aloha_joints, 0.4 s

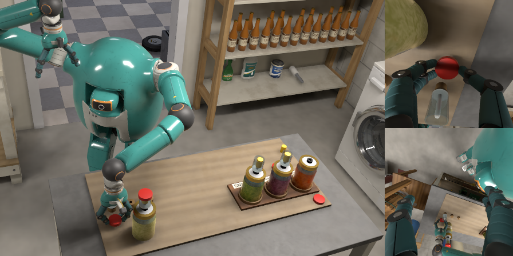R joints 130 60 -53 106 136 -115 -56, 284 -114 396, 0 0 -100, -85 53 0, 126, tips 0 -75 146, 12 74 147, -12 74 147. L joints 105 51 -96 68 -73 76 -13, 596 213 45, 0 0 -100, 66 -75 0, 37, tips 0 25 145, 12 -29 146, -12 -29 146. Torso joints 462. Base. Camera 1516 567 1259, -77 -11 -63, -22 97 10
[1.828, 0.886, -1.667, 1.184, -1.282, 1.327, -0.222, 0.29, 0.000, 0.025, 0.145, 0.012, -0.029, 0.146, -0.012, -0.029, 0.146, 2.274, 1.054, -0.919, 1.854, 2.367, -2.006, -0.972, 1.00, 0.000, -0.075, 0.146, 0.012, 0.074, 0.147, -0.012, 0.074, 0.147, 0.462, 0.000, 0.000, 0.000]

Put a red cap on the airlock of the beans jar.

[1.946, 0.986, -1.630, 1.295, -1.242, 1.450, -0.139, 0.17, 0.000, 0.001, 0.135, 0.012, -0.008, 0.140, -0.012, -0.007, 0.140, 2.273, 1.054, -0.919, 1.854, 2.367, -2.005, -0.972, 1.00, 0.000, -0.075, 0.146, 0.012, 0.074, 0.147, -0.012, 0.074, 0.147, 0.463, 0.000, 0.000, 0.000]
